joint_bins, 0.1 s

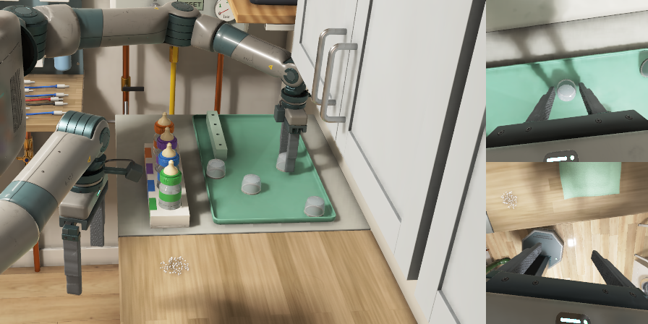R joints 93 63 -80 144 101 -96 82, 375 -281 183, 0 0 -100, 0 -100 0, 128. L joints 81 49 -90 71 -93 82 -141, 700 442 26, 0 -1 -100, 29 -96 1, 61. Torso joints 766. Base. Camera 716 -1343 1052, -6 86 -51, 99 12 8

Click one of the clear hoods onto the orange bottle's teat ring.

128 128 128 128 128 128 128 255 128 128 128 128 128 128 128 122 128 128 128 128
